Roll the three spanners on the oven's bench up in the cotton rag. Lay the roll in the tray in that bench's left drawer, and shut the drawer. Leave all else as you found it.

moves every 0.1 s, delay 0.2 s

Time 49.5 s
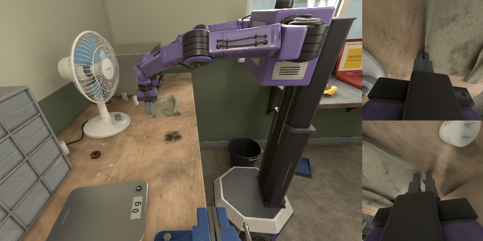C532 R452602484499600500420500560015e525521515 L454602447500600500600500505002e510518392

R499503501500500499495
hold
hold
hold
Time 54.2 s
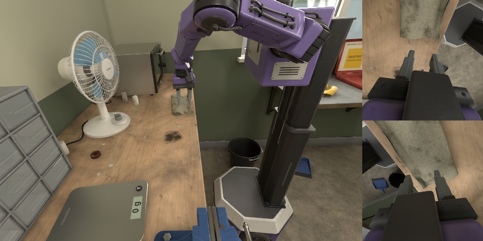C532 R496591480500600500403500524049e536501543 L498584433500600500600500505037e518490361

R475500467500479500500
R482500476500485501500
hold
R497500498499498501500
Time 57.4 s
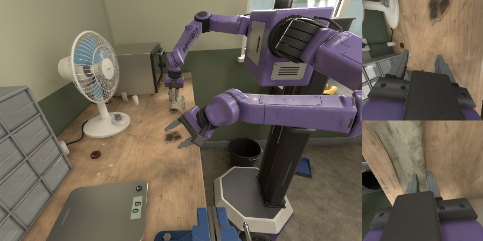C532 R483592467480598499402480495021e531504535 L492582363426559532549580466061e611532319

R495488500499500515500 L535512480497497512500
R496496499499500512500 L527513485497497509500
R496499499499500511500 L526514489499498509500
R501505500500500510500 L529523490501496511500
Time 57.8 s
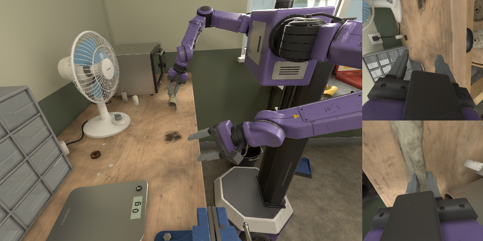C532 R481586467461592498408461495021e533500538 L506586355416547528536586463061e620514322

R507511501500500509500 L534534491504492514500
R516517501500500502500 L532547493507488515500
R521519501500500494500 L525555497509486514500
R521519501501500485500e498507499 L513560501512486512500
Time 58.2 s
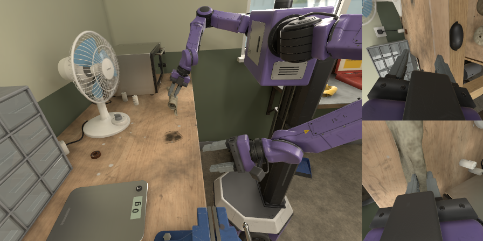C532 R483590467452588497413452495021e533501538 L517597351408533522525592469061e617514320

R519517502502500480500e498507499 L503563505514486511500
R516514502502500478500 L496564509515487509500
R515512501502500477500 L492563513516488508500
R513513500502500477500 L493546513512491506500e490555525
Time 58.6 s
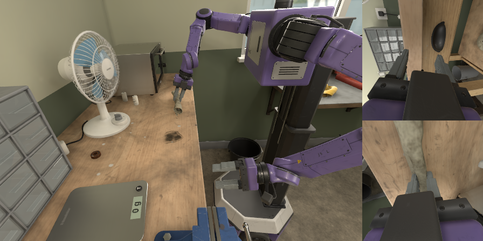C532 R490596467471596499404471495021e532504537 L520619351402516509515598488061e614540323

R511514500502500477500 Le492528514
R507511500501500483500 L498508503
R504506500
R502504501500500497500
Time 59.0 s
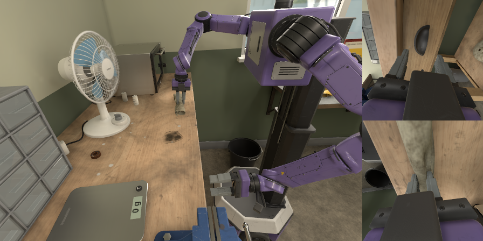C532 R493600467497600500400497494021e530507533 L518630355400509502509600500061e611554330

hold
hold
R500504501
hold
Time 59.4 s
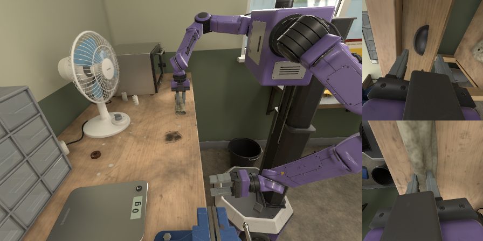C532 R494600467500600500400500494021e530508533 L518630355401510502510599499061e611554330

hold
L500499501
hold
hold
L499500501
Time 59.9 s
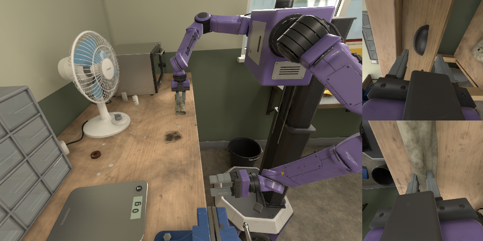C532 R494600467500600500400500494021e530508533 L518630355401510503510599499061e612554330

hold
hold
hold
hold
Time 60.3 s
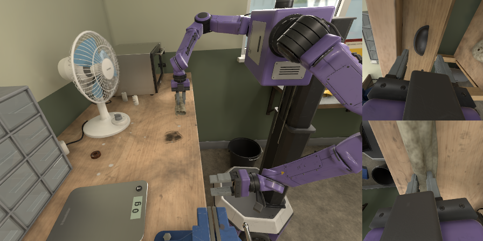C532 R494600467500600500400500494021e530508533 L518630355401510503510599499061e612554330

hold
R499500500
hold
R499500500
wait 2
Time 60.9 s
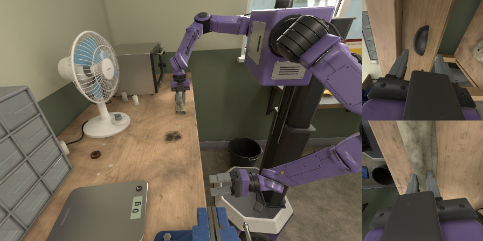C532 R494600467500600500400500494021e530507533 L518630355401510502510599499061e612554330

R500499500500500500500
hold
hold
hold
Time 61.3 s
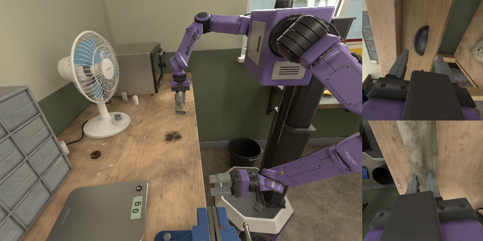C532 R494600467500600500400500494021e530507533 L518630355401510503510599499061e612554330

R500500500500500500534 L484501499e486503495
L468501499e477508494
R500501500 L458501498e475512496
R500499500 L459502498e480512500
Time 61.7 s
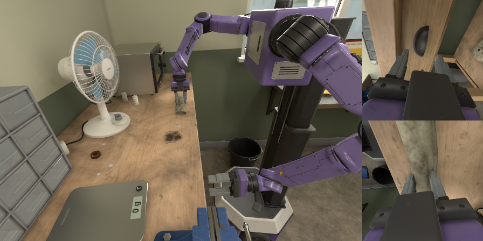C532 R494600467500600500400500494055e530507533 L511630355401510503510600500061e608555329

R500490501 L467501499e485511502
R501478502500500500521 L476500500e489508503
R501462502 L485500501e493505502
R500453501 L491500500e496503501
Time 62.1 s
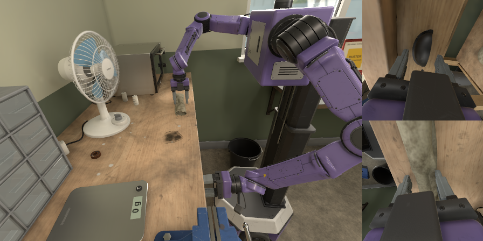C532 R494597467500600500400500494076e530505534 L501631355401510503510600499061e602559330

R500463500 Le498501500
R500480500 L498500500
hold
L499500500500500500460
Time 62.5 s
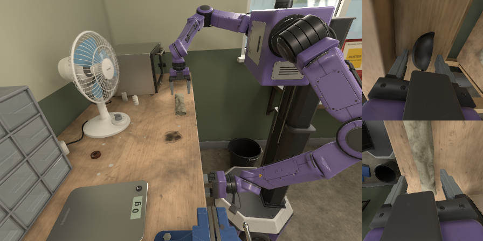C532 R494584467500600500400500494076e533498535 L498631355401510502510599499061e601560330

L500500500500500500460
L500500500500500500460
L501501500500500499490
L501501500500500499490
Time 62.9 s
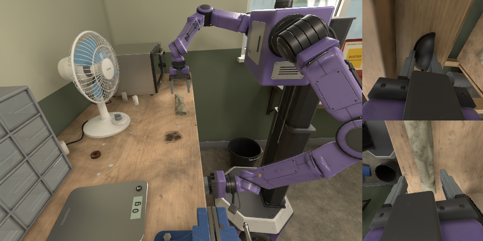C532 R494584468500600500400500494076e533498535 L498631355401510502510600500034e600560330

L501501500500500499490
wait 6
R508484514496500500503 L506501500
R515468527493500500506 L514501500
R520455537490500500500e539487557 L531501500
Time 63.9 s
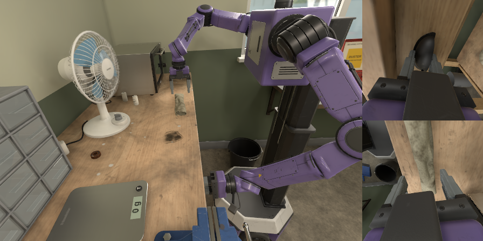C532 R494584468500600500400500494077e533498537 L498631355401510503510600500034e600560330

R523452539489500500503e545491556 L549501500
R525451539489500500500e549496553 L564501500
R527451538490500500503e551498547 L569501500
R525452537490501500500e553501542 L563501499
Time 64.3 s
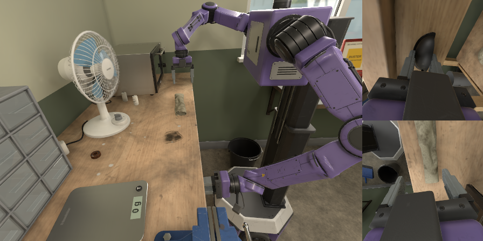C532 R500570480500599488400499495085e549494556 L507631355401510503510600500034e606556328

R522453538490501499503e554507538 L558501499
R521454539490501499500 L557501499
R522453539490500499503 L559501499e513485498
R524452539490500499500 L562501499e511487499
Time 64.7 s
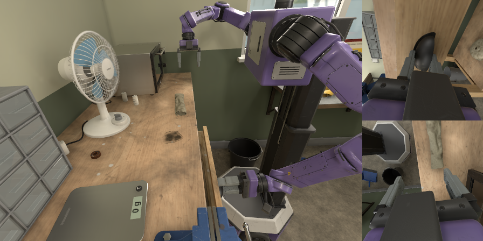C532 R509553493499597476400498496091e568496570 L529631354401510503510600500034e613549328

R523454536490500499500 L562501498e511488500
R516468525 L561501498500500499500e509491501
R508484513 L558501498e509493502
R502495503 L550501498e509495503
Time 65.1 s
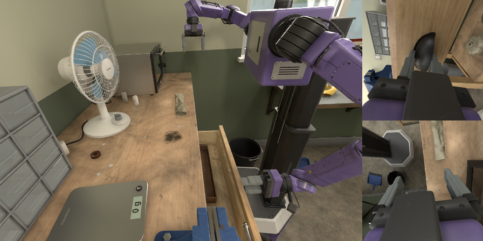C532 R517537506498593464400497497094e584501576 L550631354400509503509600500034e617546328

R500499499500500500500 L539501498e506496502
L524501498
hold
hold
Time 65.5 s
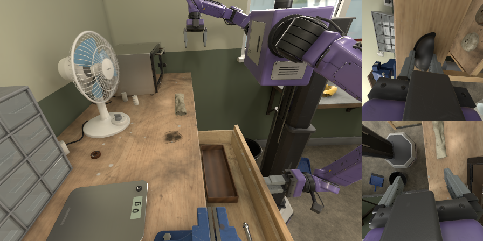C532 R518534508499593463400497497094e585501576 L566631353400509503509600500034e620545329

hold
hold
hold
L500500500500500500500
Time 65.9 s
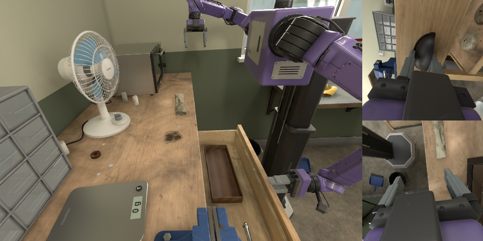C532 R518534508499593463400497497094e585501577 L568631353400509503509600500034e620545329

hold
hold
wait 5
L500500500500500500525
hold
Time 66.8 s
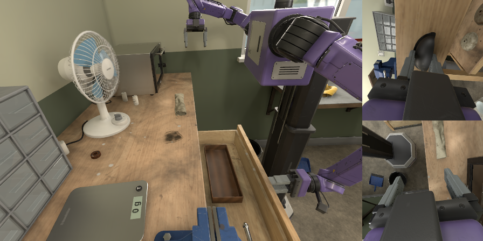C532 R518534508499593463400497497094e585501577 L568631353400509503508600500034e620545329

hold
hold
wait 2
L504498500500500499500
L519491501499500496505
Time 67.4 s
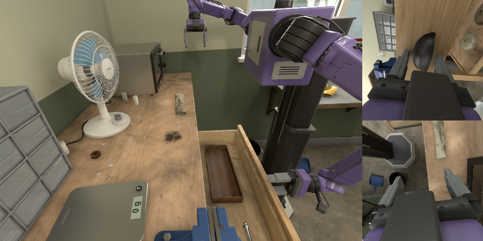C532 R518534508499593463400497497094e585501577 L568631353400508503508600500059e620545329

L531480502497501494508
L526463506494502492500
L509449510493504492500
L490441514494506492500
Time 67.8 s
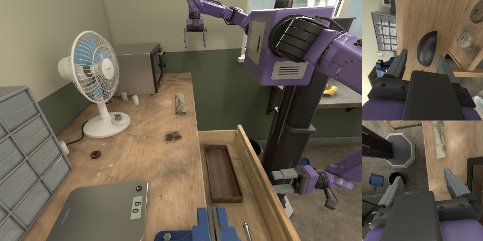C532 R518534508499593463400497497094e585501577 L576624354401515504515599496067e621537326

L477443516496509493500
L468453517500511496500
L463464518503512499504e441477479
R500499500e501498500 L458473518507512501500e454480488
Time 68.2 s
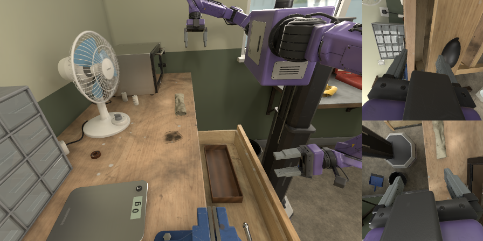C532 R518534508499593463400497497094e585501577 L570605359404526512524596489067e604519314

Re501498500 L454480518509513502497e477477496
L449484517512514502500e494476500
L444486516513514500500
L439487515513514498500
